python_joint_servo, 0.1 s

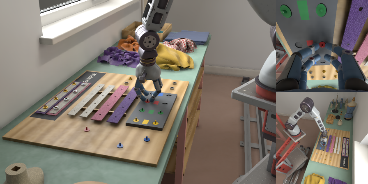R joints 61 40 121 -31 22 30, 459 -433 44, -17 -9 -98, 48 -88 0, 15, tips 19 -14 147, 18 16 147, -18 13 146, -18 -12 147. Torso joints 417. Base. Camera 1322 362 581, -65 -64 -41, -71 71 0
arm.servo_j([1.072, 0.705, 2.105, -0.547, 0.379, 0.517])
arm.gripper.move(0.015)
arm.move_thumb(0.019, -0.014, 0.147)
arm.move_index(0.018, 0.016, 0.147)
arm.move_middle(-0.018, 0.013, 0.146)
arm.move_ring(-0.018, -0.012, 0.147)
torso.move(0.417)
base.move(0.000, 0.000, 0.000)

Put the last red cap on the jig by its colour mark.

arm.servo_j([1.073, 0.688, 2.104, -0.502, 0.394, 0.470])
arm.move_thumb(0.019, -0.016, 0.147)
arm.move_index(0.018, 0.015, 0.147)
arm.move_middle(-0.018, 0.015, 0.146)
arm.move_ring(-0.018, -0.015, 0.147)
